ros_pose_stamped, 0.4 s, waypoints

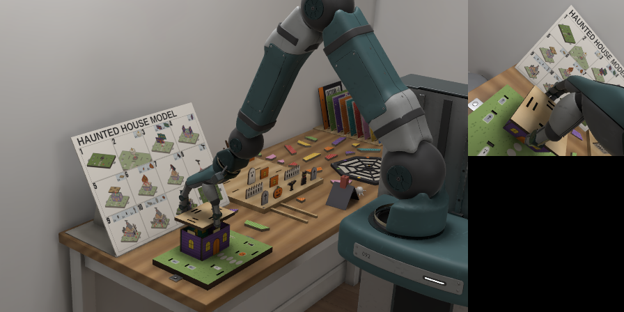R 73 -497 910, 0 0 -100, 0 -100 0, 81, tips 15 -2 124, 21 94 125, 4 95 125. Base. Camera 1206 490 1620, -74 -58 -35, -63 78 3
pose: {position: {x: 0.0729, y: -0.4970, z: 0.9097}, orientation: {x: -1.000, y: 0.000, z: 0.002, w: 0.001}}
gripper: {position: 0.0811}
thumb: {thumb_x: 0.0146, thumb_y: -0.0016, thumb_z: 0.1243}
index: {index_x: 0.0210, index_y: 0.0940, index_z: 0.1251}
middle: {middle_x: 0.0040, middle_y: 0.0950, middle_z: 0.1252}
base: {forward: 0.0000, left: 0.0000, turn_left: 0.000}

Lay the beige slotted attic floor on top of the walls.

pose: {position: {x: 0.0703, y: -0.4977, z: 0.8960}, orientation: {x: -1.000, y: 0.004, z: -0.002, w: 0.006}}
gripper: {position: 0.0662}
thumb: {thumb_x: 0.0151, thumb_y: 0.0143, thumb_z: 0.1253}
index: {index_x: 0.0205, index_y: 0.0822, index_z: 0.1260}
middle: {middle_x: 0.0041, middle_y: 0.0904, middle_z: 0.1251}
base: {forward: 0.0001, left: 0.0000, turn_left: 0.000}
